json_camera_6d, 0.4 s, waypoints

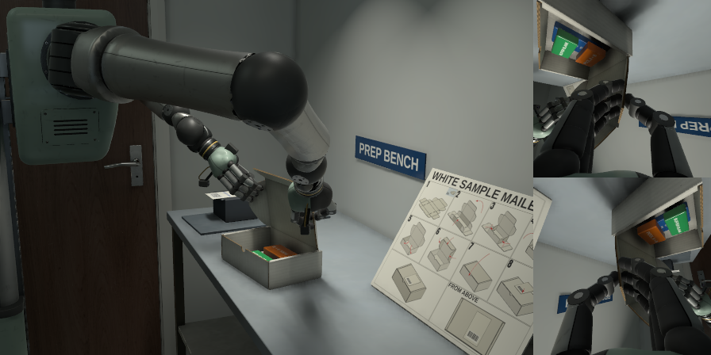R 103 85 1258, 12 47 87, -99 0 14, 0, tips 0 -10 144, 23 3 145, 0 5 146, -23 7 146. L -34 35 1485, 73 68 -9, 33 -23 91, 0, tips 0 9 145, 23 -5 146, 0 -6 146, -23 -8 146. Base. Camera 1391, 0 -98 -21
{"right": {"position": [0.103, 0.085, 1.258], "rotation": [-0.067, 0.881, -0.468, -0.990, -0.001, 0.140], "gripper": 0.000, "thumb": [0.000, -0.010, 0.144], "index": [0.023, 0.003, 0.145], "middle": [0.000, 0.005, 0.146], "ring": [-0.023, 0.007, 0.146]}, "left": {"position": [-0.034, 0.035, 1.485], "rotation": [-0.600, 0.696, 0.393, 0.333, -0.229, 0.914], "gripper": 0.000, "thumb": [0.000, 0.009, 0.145], "index": [0.023, -0.005, 0.146], "middle": [0.000, -0.006, 0.146], "ring": [-0.023, -0.008, 0.146]}, "base": [0.000, 0.000, 0.000]}

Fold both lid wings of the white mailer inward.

{"right": {"position": [0.083, 0.090, 1.265], "rotation": [-0.272, 0.919, -0.286, -0.897, -0.134, 0.420], "gripper": 0.000, "thumb": [0.000, 0.007, 0.136], "index": [0.023, -0.004, 0.142], "middle": [0.000, -0.003, 0.143], "ring": [-0.023, -0.004, 0.141]}, "left": {"position": [-0.038, 0.048, 1.466], "rotation": [-0.546, 0.821, 0.166, 0.025, -0.182, 0.983], "gripper": 0.000, "thumb": [0.000, -0.010, 0.135], "index": [0.023, 0.003, 0.142], "middle": [0.000, 0.003, 0.142], "ring": [-0.023, 0.002, 0.142]}, "base": [0.000, 0.000, 0.000]}
